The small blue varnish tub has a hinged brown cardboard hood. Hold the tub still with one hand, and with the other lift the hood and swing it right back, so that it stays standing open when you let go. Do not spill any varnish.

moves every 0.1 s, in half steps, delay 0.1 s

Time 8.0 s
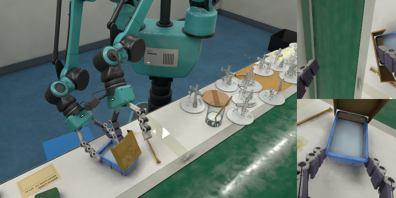C538 R465658385566562456445500417077e446544470 L494626364534570437438567540116e522524472

L553490472488500484500
L548498475489500486500
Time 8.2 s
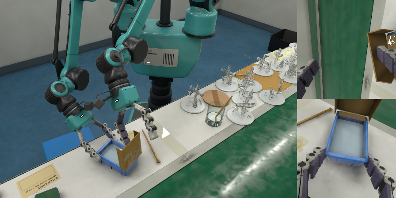C538 R465658385566562456445500417077e446544470 L499625361538565434442572538116e522524472

L542504477491500486500
L535510481493500490500
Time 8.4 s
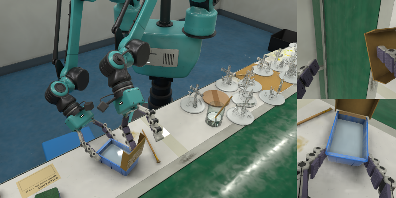C538 R465658385566562456445500417077e446544470 L502626359540562433444575536116e523526470

L528510484
L522510490
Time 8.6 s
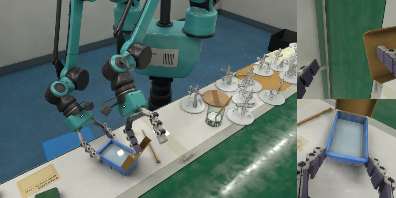C538 R465658385566562456445500417077e446544470 L505627357541560432446577535116e523527469

L515506495
hold
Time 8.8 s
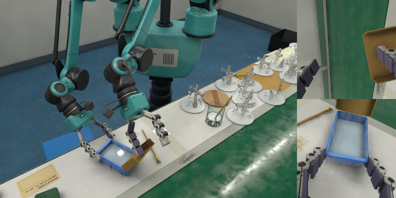C538 R465658385566562456445500417077e446544470 L506628357541560432446577535116e523528468

L504498500
hold
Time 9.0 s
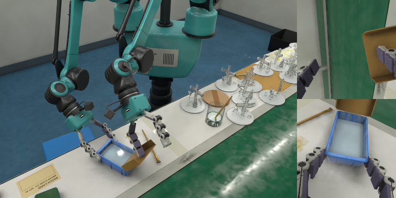C538 R465658385566562456445500417077e446544470 L506628357541560432446577535116e523528468

hold
R501496502500500500515 L498488510
R501496502500500500539 L492476520
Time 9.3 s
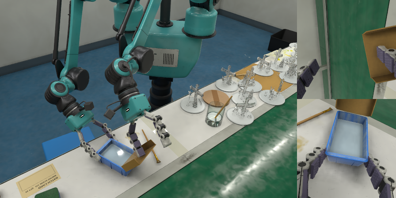C538 R465658385566562456445500417077e446544470 L506628357541560432446577535116e523528468

L484456532
R499494503 L479440539
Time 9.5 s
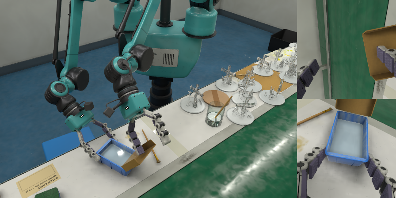C538 R465658385566562457445500417098e446544470 L505625359541560432446577535116e523526470

R491484509 L477428540
R477470518 L480420536
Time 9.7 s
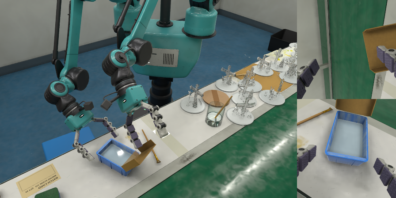C538 R464657385566561457445500417116e446544470 L503620362541560432446577535116e523521473

R459446531 L484416532
R444424540 L487416528
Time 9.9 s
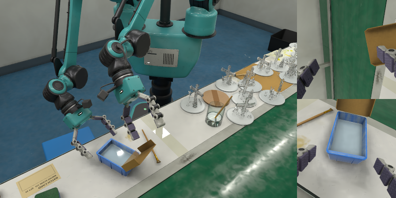C538 R462654387566562457445500417116e444541472 L501613365541560432446576535116e524517476

R436400546 L490420525
R436390546 L492430520
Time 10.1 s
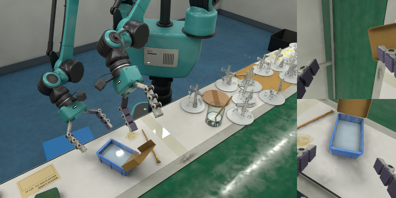C538 R456647391566562456445500417116e442534475 L500607367541560432446576535116e525513480

R448404539 L495446513
R465428528 L497464508
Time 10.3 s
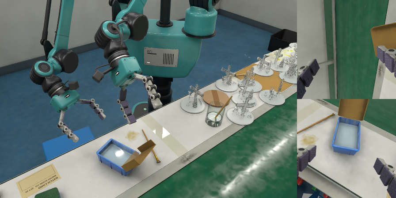C538 R450637395565562456445500417116e441527480 L499601368541560432446577535116e526510482

R481458516 L500478504
hold
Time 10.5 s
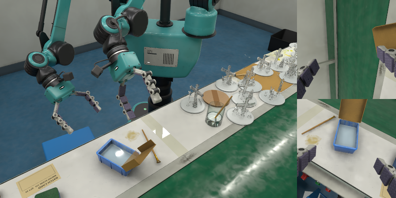C538 R449634396566562457445500417116e440524482 L499600368541560432446577535116e527509483

hold
hold
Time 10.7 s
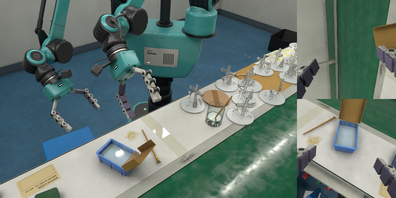C538 R449634396566562457445500417116e440523483 L499600368541560432446577535116e527509483

hold
hold
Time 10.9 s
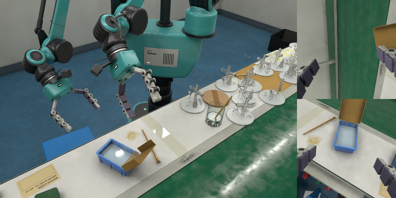C538 R449634396566562457445500417116e440523483 L499600368541560432446577535116e527509483

hold
hold
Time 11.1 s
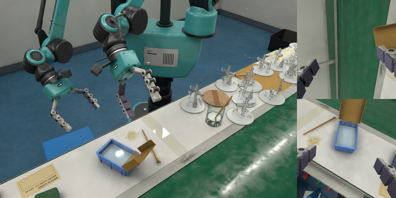C538 R448634396566562457445500417116e440523483 L499600368541560432446577535116e527509483

hold
hold
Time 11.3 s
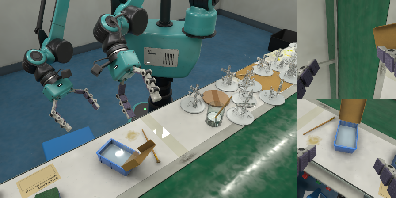C538 R448634396566562456445500417116e440524483 L499600368541560432446577535116e527509483

hold
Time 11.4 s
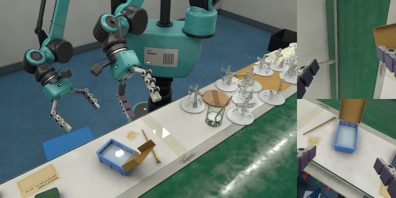C538 R448634396566562456445500417116e440524483 L499600368541560432446577535116e527509483

hold
hold
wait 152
done
